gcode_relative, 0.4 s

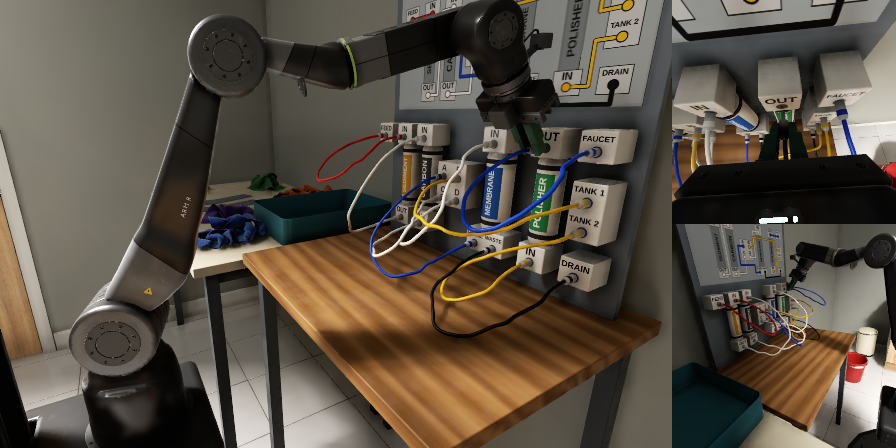R 721 -216 1107, 64 0 -77, 0 -100 0, 12. Base. Camera 90 -628 1171, 47 83 -29, 87 -50 -1

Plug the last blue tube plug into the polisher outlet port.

G91 G1 X10.0 Y0.9 Z1.2 A0.0 B0.0 C0.0 S0.0
